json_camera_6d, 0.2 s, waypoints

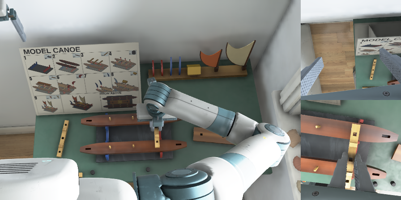R 21 98 1321, 0 42 91, 100 -4 2, 15. L -482 -196 1189, 0 42 91, 99 -13 6, 128. Base. Camera 1362, 0 -41 -91
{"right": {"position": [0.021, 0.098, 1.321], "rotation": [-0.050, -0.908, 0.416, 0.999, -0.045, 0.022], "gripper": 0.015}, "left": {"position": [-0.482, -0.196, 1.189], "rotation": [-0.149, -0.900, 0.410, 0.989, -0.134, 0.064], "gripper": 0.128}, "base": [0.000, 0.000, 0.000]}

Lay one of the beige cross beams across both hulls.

{"right": {"position": [0.021, 0.102, 1.331], "rotation": [-0.048, -0.908, 0.417, 0.999, -0.044, 0.021], "gripper": 0.000}, "left": {"position": [-0.482, -0.196, 1.189], "rotation": [-0.148, -0.900, 0.410, 0.989, -0.134, 0.064], "gripper": 0.128}, "base": [0.000, 0.000, 0.000]}
